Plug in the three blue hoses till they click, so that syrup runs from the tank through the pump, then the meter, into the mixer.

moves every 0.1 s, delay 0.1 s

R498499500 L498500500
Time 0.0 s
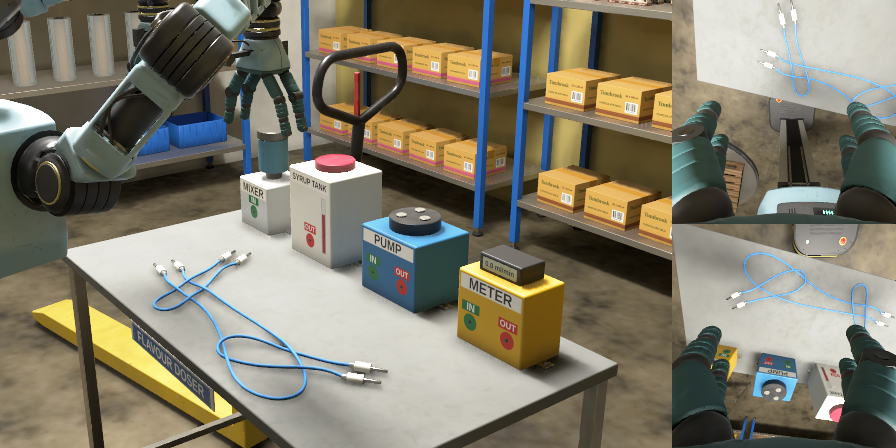C520 R473586612500600501424499565112t519434631i519566631m481566631r481434631e455546539 L417589686500600500576500435111t519566631i519434631m481434631r481566631e342549682

B503501498
B510503494
B521506488
B531508482
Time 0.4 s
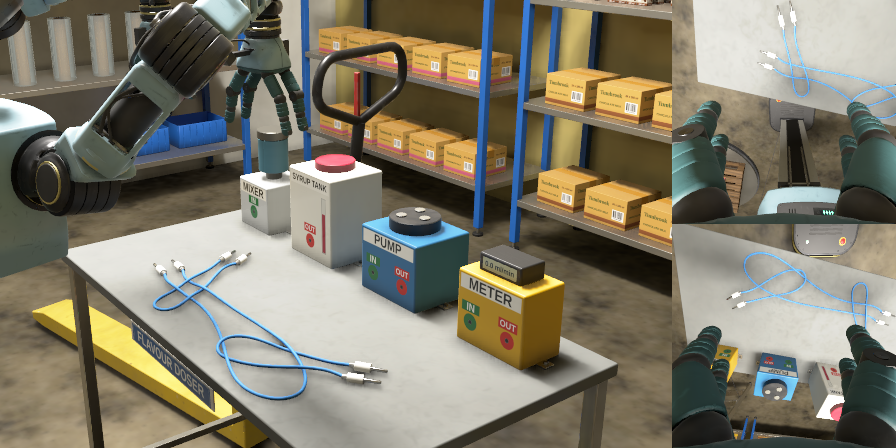C520 R474586612500600501425499566112t519434631i519566631m481566631r481434631e455546540 L419589687500600500575500434111t519566631i519434631m481434631r481566631e343549683

R501501504 B540510476
L501501503 B547512472
B553513469
B555513467
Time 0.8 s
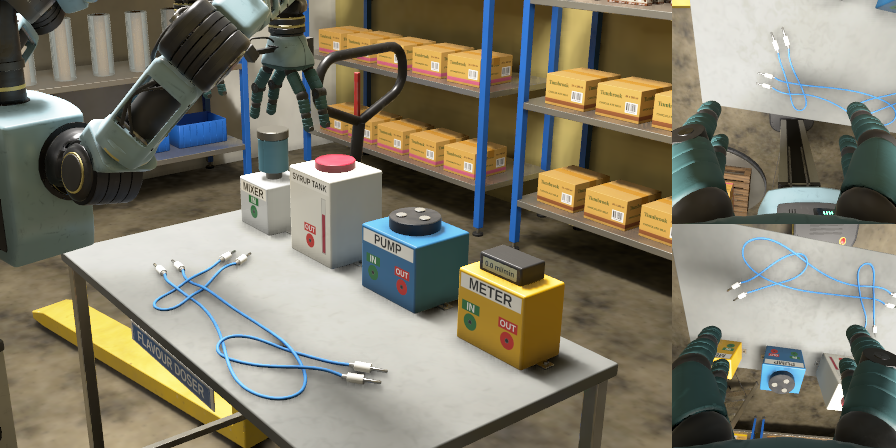C520 R483586619499600501429499570112t519434631i519566631m481566631r481434631e459546548 L432589698500600500571500429111t519566631i519434631m481434631r481566631e357549698

B556513467
B554513468
B550513470
L498499499 B543511474
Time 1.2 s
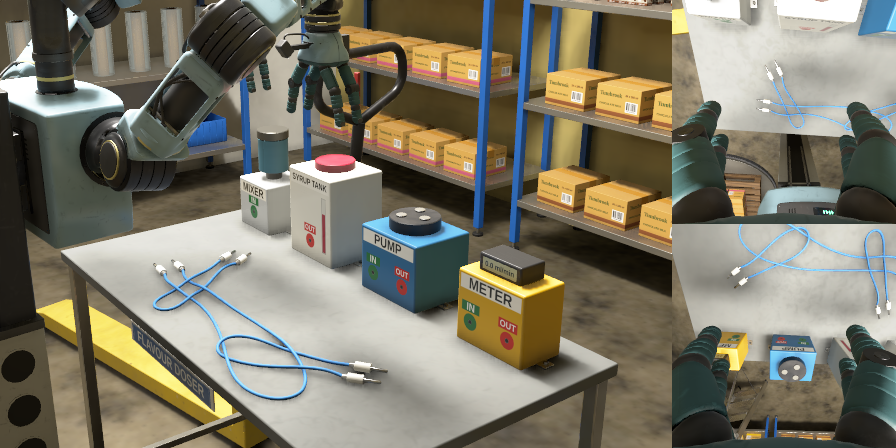C520 R497586628499600501436499577112t519434631i519566631m481566631r481434631e467546559 L454589711500600500564500423111t519566631i519434631m481434631r481566631e379549718

B535509479
B526507484
B516505490
hold
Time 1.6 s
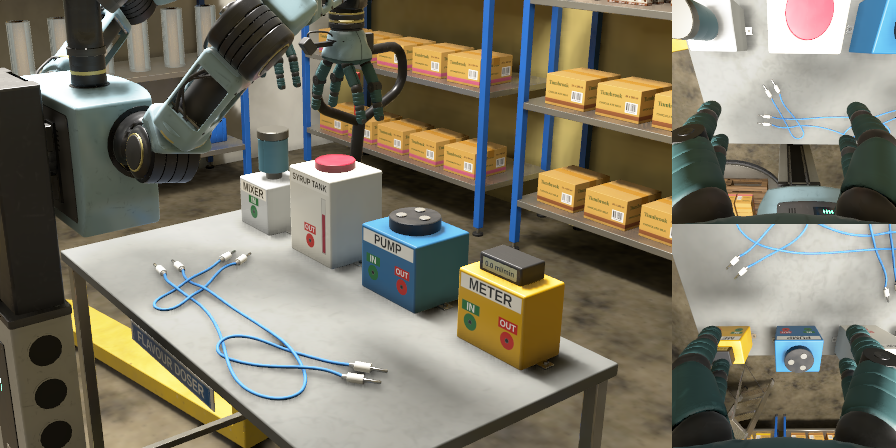C520 R508586633499600501441499581112t519434631i519566631m481566631r481434631e472546565 L470589719500600500558500419111t519566631i519434631m481434631r481566631e394549730

hold
hold
hold
hold
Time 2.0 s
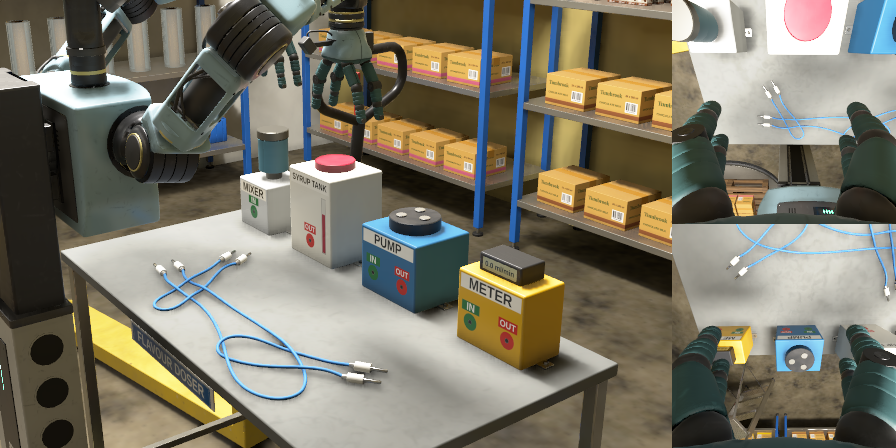C520 R507586632500600501442499581112t519434631i519566631m481566631r481434631e472546566 L470589718500600500558500419111t519566631i519434631m481434631r481566631e396549732

hold
hold
hold
hold
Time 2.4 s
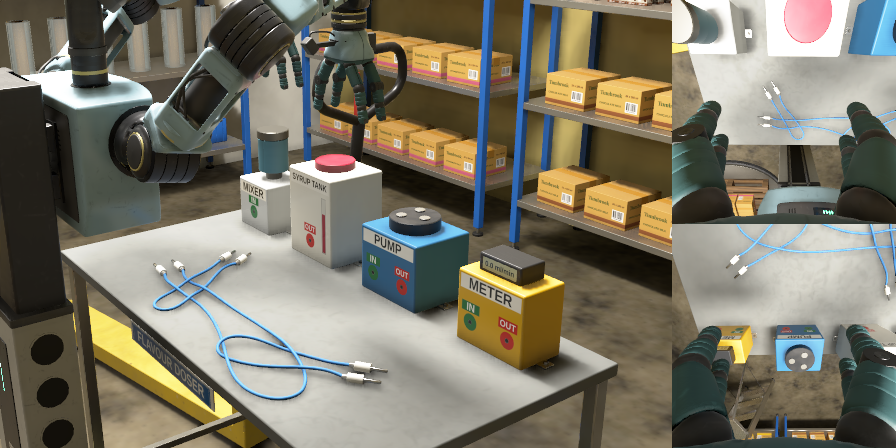C520 R508586633499600501442499581112t519434631i519566631m481566631r481434631e472546566 L471589719500600500558500419111t519566631i519434631m481434631r481566631e396549732

hold
hold
R499501500t500502500i500498500m500498500r500502500
R499502500t500512500i500488500m500488500r500512500
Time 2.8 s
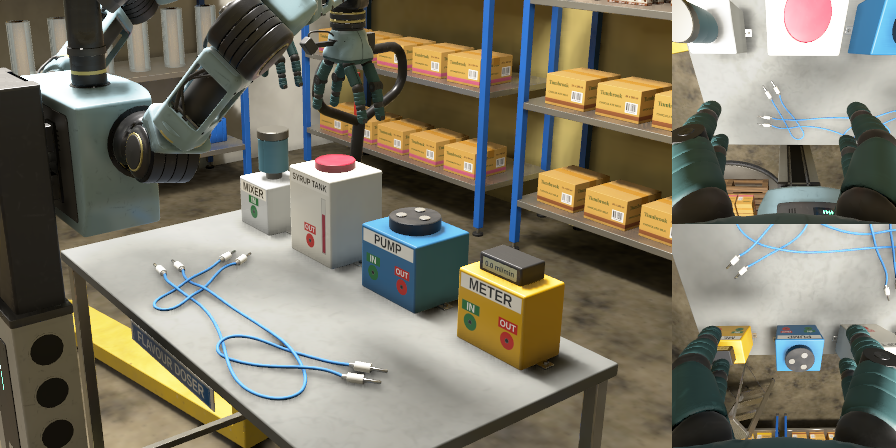C520 R508586633500600501442499581112t519434631i519566631m481566631r481434631e472546566 L470589719500600500558500419111t519566631i519434631m481434631r481566631e396549732

R498502500
Rt500511500i500489500m500489500r500511500
Rt500511499i500490499m500490499r500510499
Rt500511500i500489500m500489500r500511500
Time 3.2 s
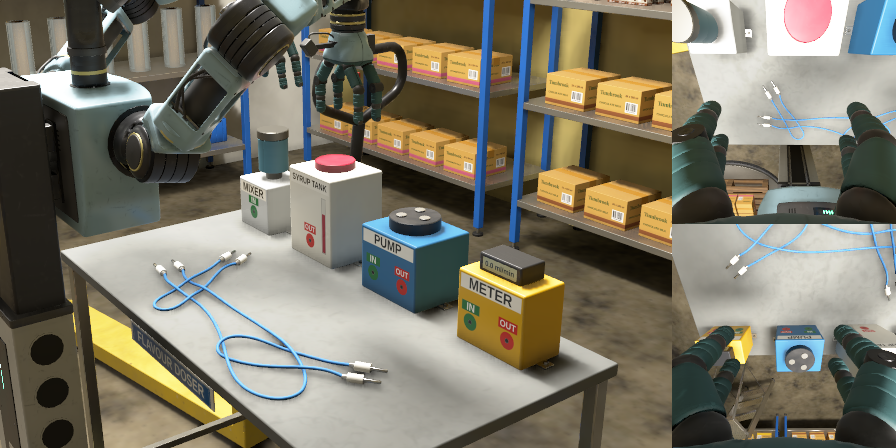C520 R508587633500600501442499581089t519448631i519553632m481553632r481447632e473546566 L470589719500600500558500419111t519566631i519434631m481434631r481566631e396549732

Rt500511500i500489500m500489500r500511500
Rt500512500i500488500m500488500r500512500
Rt500512500i500489500m500489500r500511500
Rt500512500i500489500m500489500r500511500
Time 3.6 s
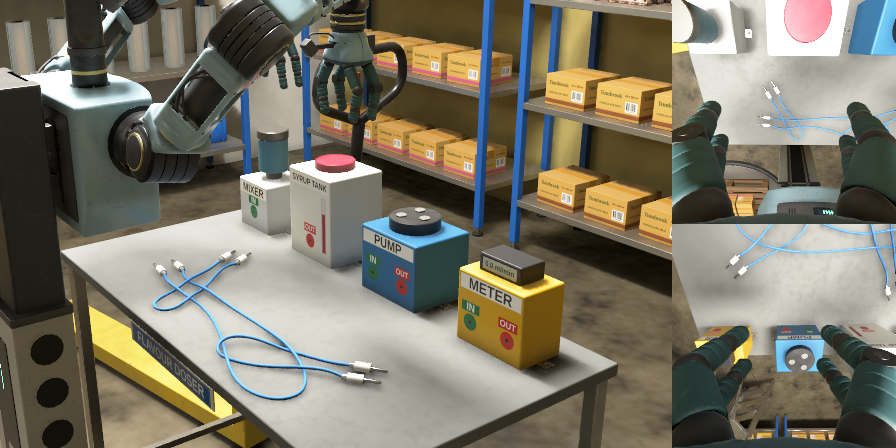C520 R508587633500600501442499581061t519463631i519540631m481540631r481460631e473546566 L470589719500600500558500419111t519566631i519434631m481434631r481566631e396549732

R497499500t500505500i500490500m500490500r500510500
Rt500504500i500495500m500495500r500505500
R497499500i500499500m500499500r500501500
Rt500511498i500487497m500487497r500513497
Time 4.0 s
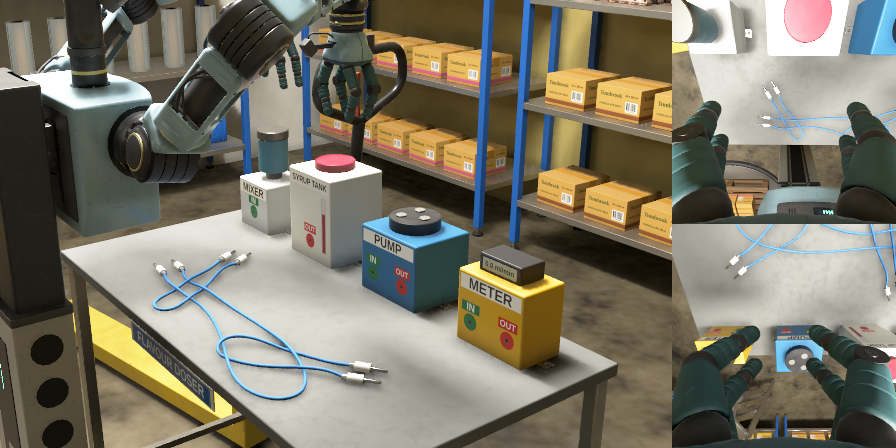C520 R507587633500600501442499581043t519471631i519531631m481531631r481469631e472546566 L470589719500600500558500419111t519566631i519434631m481434631r481566631e396549732

Rt500501499i500498499m500498499r500502499
Rt500498500i500499500m500499500r500501500
hold
hold
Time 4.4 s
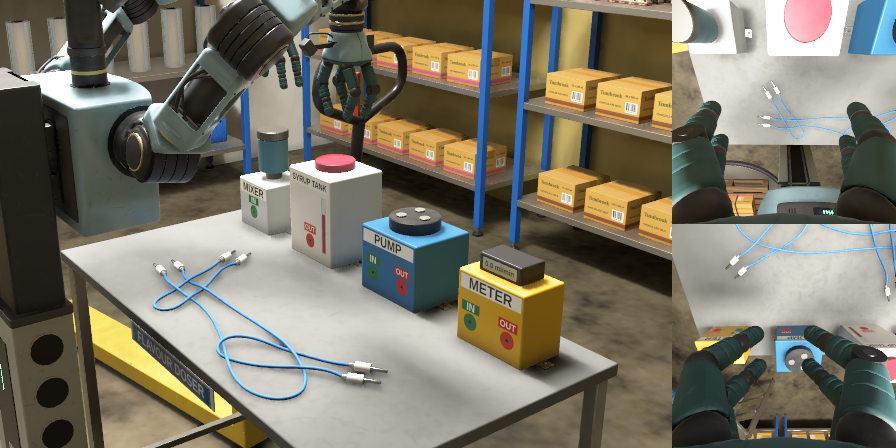C520 R507587633500600501442499581037t519473631i519527631m481527631r481473631e472546566 L470589719500600500558500419111t519566631i519434631m481434631r481566631e396549732

hold
R496501501502498502500
R494505503505495504500e499501497
R490510507510491508500e497501494
R486514510516488511500e494502491
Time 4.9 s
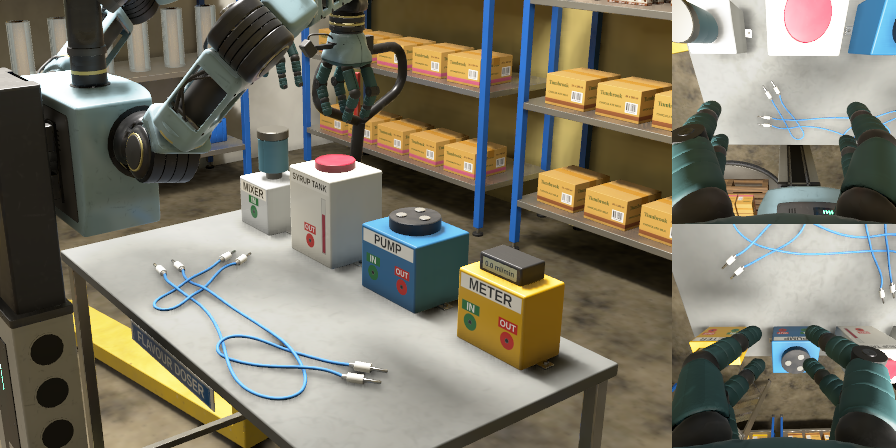C520 R506587633497600503439495579039t519472631i519528631m481528631r481472631e473547565 L470589719500600500558500419111t519566631i519434631m481434631r481566631e396549732

R482517515523485514500e493504487
R480517520530483515500e492507483
R479514525539484515500e491509480
R482509529547487514500e490511476
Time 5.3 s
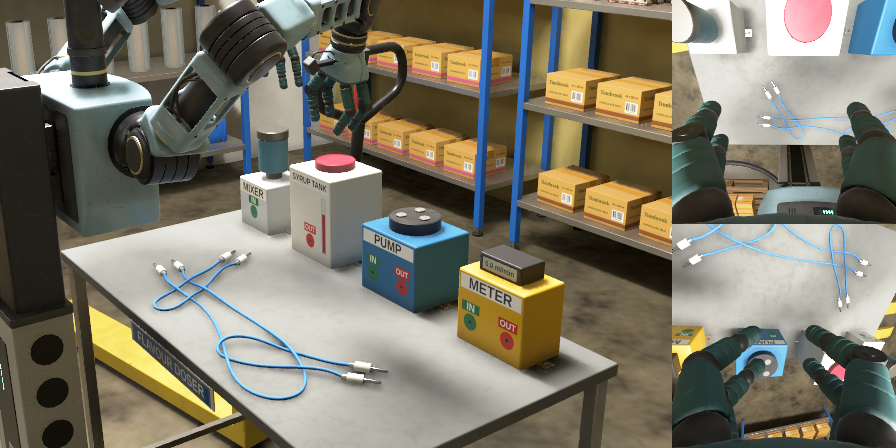C520 R501593639480595525430469564039t519472631i519528631m481528631r481472631e470547562 L470589719500600500558500419111t519566631i519434631m481434631r481566631e396549732

R490502531554493511500e489514473
R503495530559502506500e489517472
R519492525560514501500e488521470
R538494515557527497500e487525469
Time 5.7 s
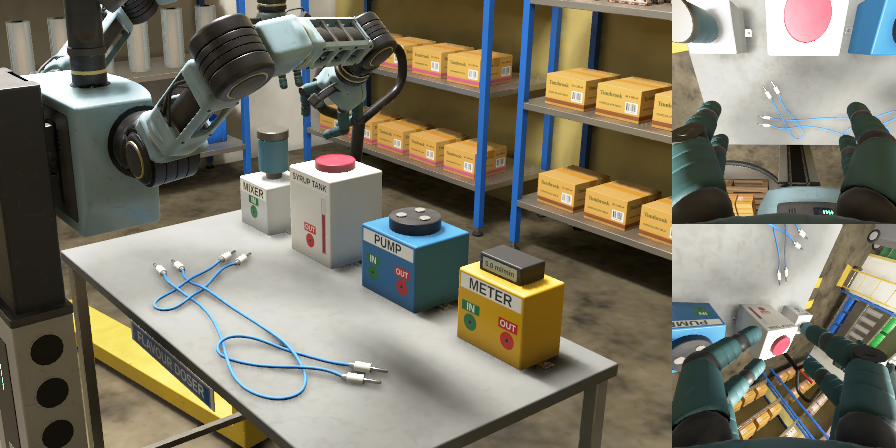C520 R498593649466565569433433530039t519472631i519528631m481528631r481472631e467551554 L470589719500600500558500419111t519566631i519434631m481434631r481566631e396549732

R555506501548540495500e488529470
R566528484534550497500e489532471
R565558467517556501500e489534472
R550592455498555509500e490536474
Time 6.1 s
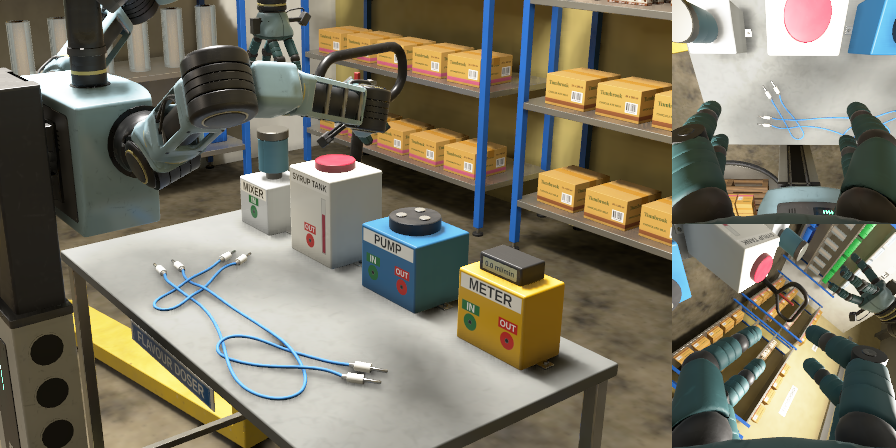C520 R512592652495524597438423516039t519472631i519528631m481528631r481472631e464559545 L470589719500600500558500419111t519566631i519434631m481434631r481566631e396549732

R527622446480550520500e491538476
R506634439468543532500e492539479
R494627432463538539500e494538484
R488610427463536542500e496536487
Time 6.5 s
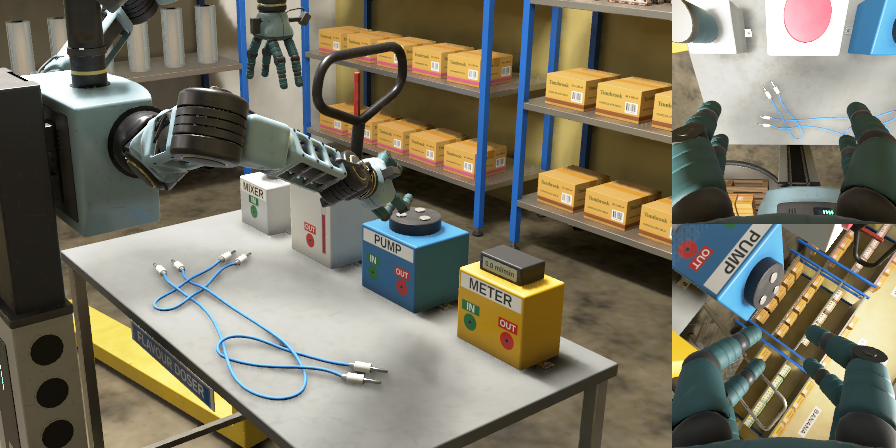C520 R528623637543535584468419550039t519472631i519528631m481528631r481472631e461571537 L470589718500600500558500419111t519566631i519434631m481434631r481566631e396549732

R485591425464535540500e499534490
R480574426464532537500e501534492
R475557433466525532500e503534495
R471541446469515528500e505534497
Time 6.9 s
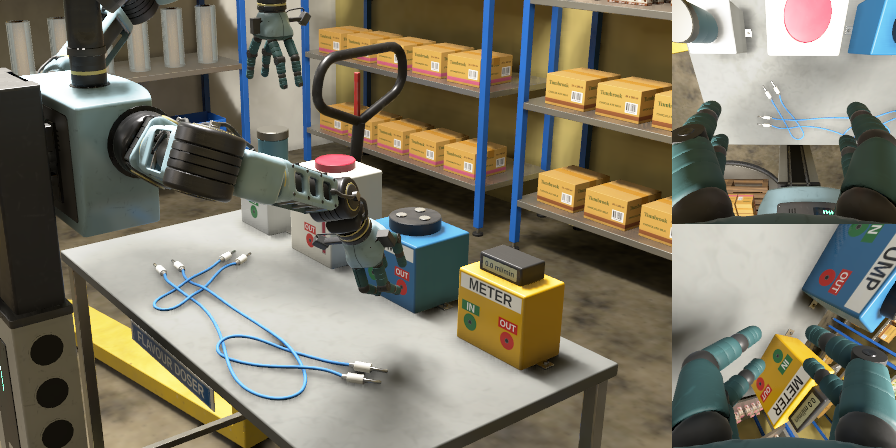C520 R525656614543578545522443579039t519472631i519528631m481528631r481472631e459581533 L470589719500600500558500419111t519566631i519434631m481434631r481566631e396549732

R470526461474504524500e506530498
R470516474479496521500e507527500
R472509482483492519500e509522502
R475505488486491517500e509519502
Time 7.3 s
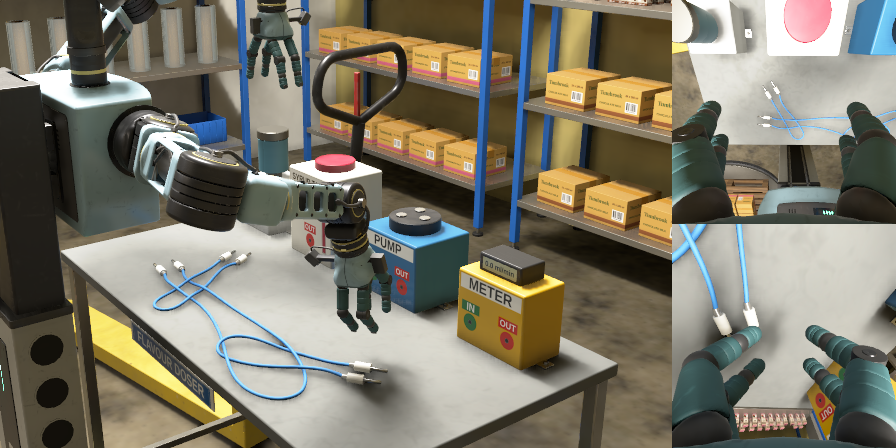C520 R515668598520597513541479589039t519472631i519528631m481528631r481472631e460590532 L470589719500600500558500419111t519566631i519434631m481434631r481566631e396549732

R479502491489491515500e508516503 Le501503499
R482501493492492512500e506513503
R486499495494493509500e505509503
R490499496496495506500e504505502
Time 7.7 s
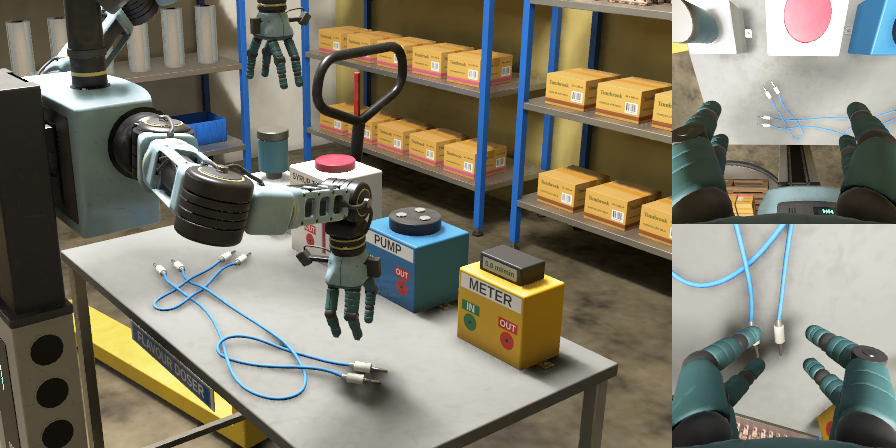C520 R508669594504600503534496594039t519472631i519528631m481528631r481472631e461596532 L471589719500600500558500419111t519566631i519434631m481434631r481566631e396549732

Re503503502
hold
hold
hold
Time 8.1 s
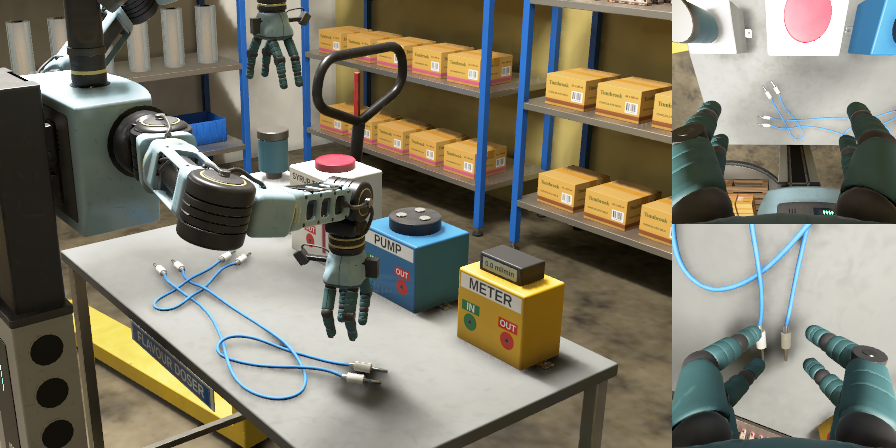C520 R507669593500600500531500595039t519472631i519528631m481528631r481472631e462597533 L470589719500600500558500419111t519566631i519434631m481434631r481566631e396549732

hold
R499504501500501500500t500503500i500496500m500496500r500504500
R499510502500503500500t500505500i500495500m500495500r500505500
R499521503500505500500i500495500m500495500r500505500
R500530503499508500500t500505500i500496500m500496500r500504500
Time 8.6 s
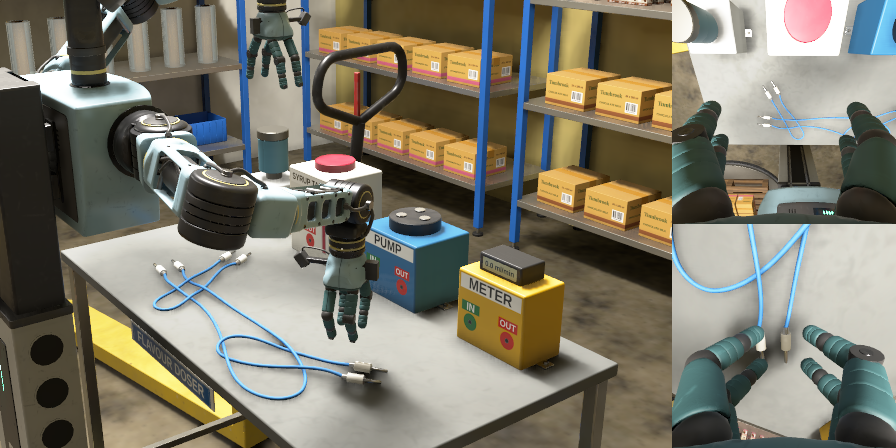C520 R507671594500600500532500595032t519475631i519524631m481524631r481476631e463597533 L470589719500600500558500419111t519566631i519434631m481434631r481566631e396549732

R500535503499508500500t500510497i500483495m500483495r500517495
R500535503500507500500t500502500i500499500m500499500r500501500
R499530502500505500500
R498524501
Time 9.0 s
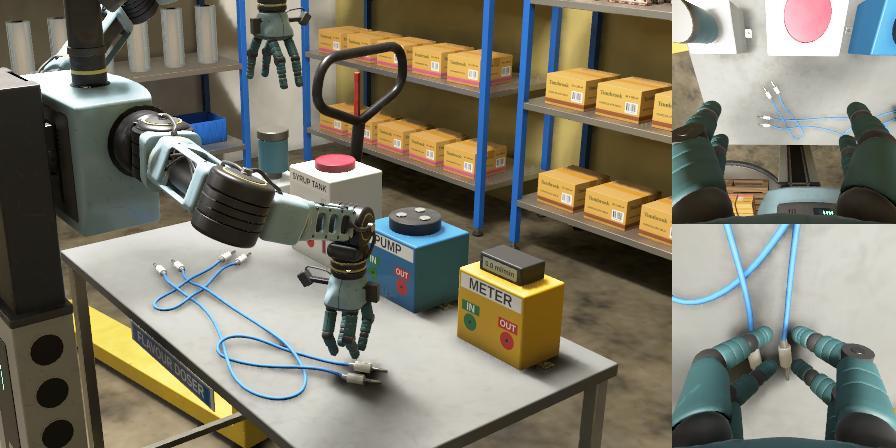C520 R507680595499600499539501592016t519482629i519515629m481515629r481485629e467597535 L471589719500600500558500419111t519566631i519434631m481434631r481566631e396549732

R498517500i500503501m500503501r500497501
R499512500
R499507500
hold
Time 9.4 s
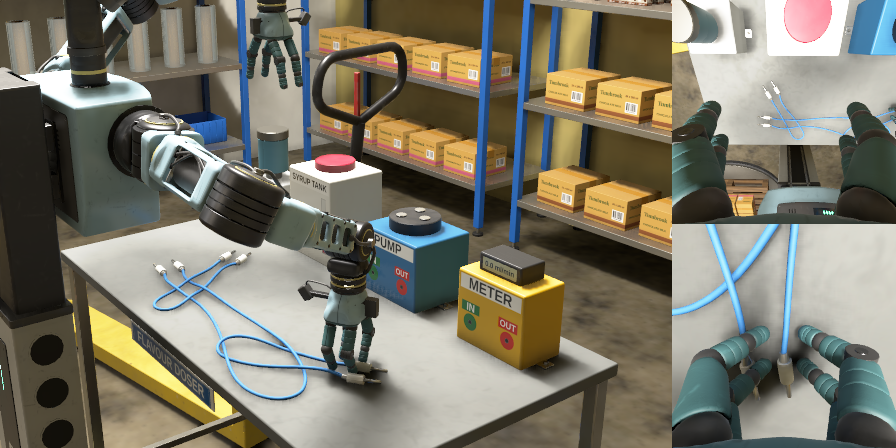C520 R507687595499600500541501591025t519479631i519521631m481521631r481479631e470597537 L470589719500600500558500419111t519566631i519434631m481434631r481566631e396549732

hold
Ri500501500
Rm500501500
hold
Rt500504500i500496500m500496500r500505500
hold
R499501500t500505500
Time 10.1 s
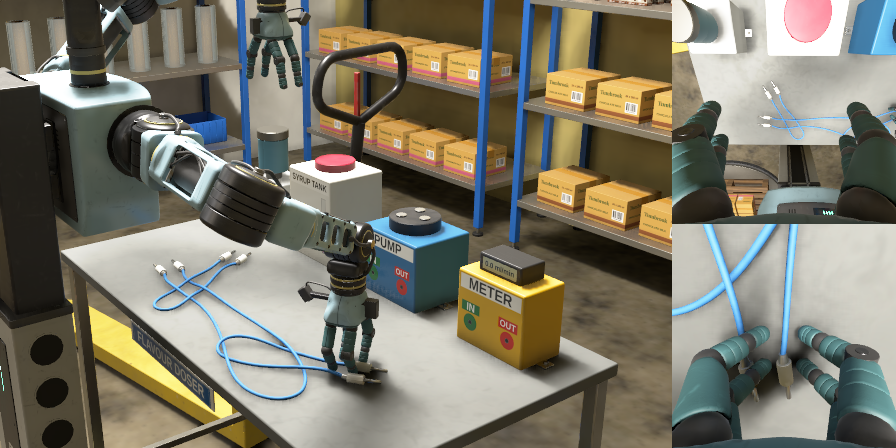C520 R507687595500600500541500591024t519480631i519520631m481520631r481479631e471597537 L470589719500600500558500419111t519566631i519434631m481434631r481566631e396549732

Rt500504500i500496500m500496500r500505500
Rt500504500i500496500m500496500r500505500
Rt500504500i500496500m500496500r500505500
Rt500504500i500496500m500496500r500505500
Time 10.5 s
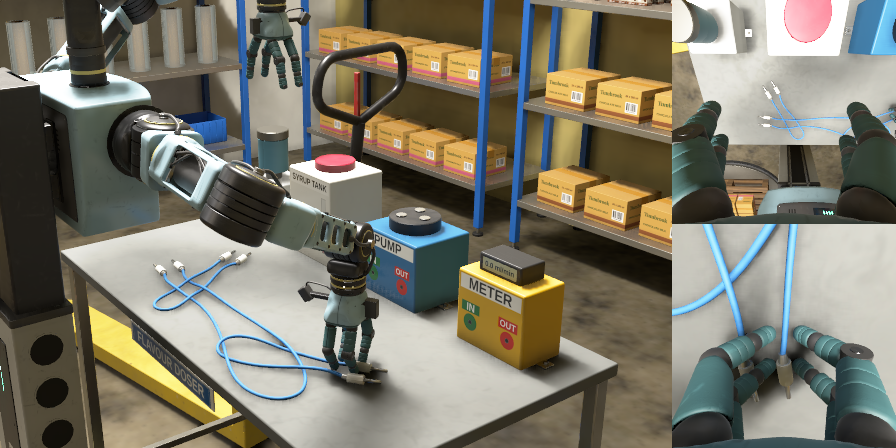C520 R507687595500600500542501591014t519486631i519516631m481516631r481484631e471597537 L470589719500600500558500419111t519566631i519434631m481434631r481566631e396549732

R499502500t500504500i500496500m500501500r500501500
Rt500505500i500496500m500501500r500500499
Rt500505500i500496500
Rt500505500i500496500
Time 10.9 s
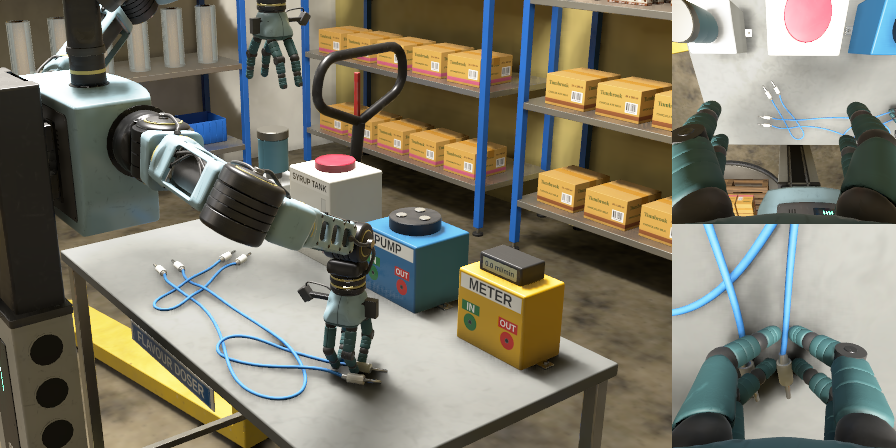C520 R507687595500600499542501591005t519490631i519512631m481515631r481485631e471597537 L470589719500600500558500419111t519566631i519434631m481434631r481566631e396549732

Rt500505500i500496500
Rt500506500i500495500r500499500
Rt500506499i500494499
Rt500503499i500495499
